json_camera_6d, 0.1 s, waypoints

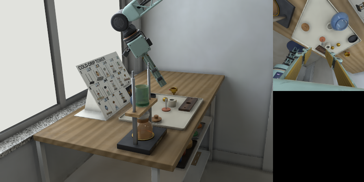R 115 -57 1354, 54 78 31, -12 -30 95, 68. Camera 546, -3 -95 -31
{"arm": {"position": [0.115, -0.057, 1.354], "rotation": [-0.836, 0.544, 0.067, -0.118, -0.298, 0.947], "gripper": 0.068}}

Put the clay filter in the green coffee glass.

{"arm": {"position": [0.151, -0.011, 1.397], "rotation": [-0.795, 0.597, 0.109, -0.096, -0.301, 0.949], "gripper": 0.068}}
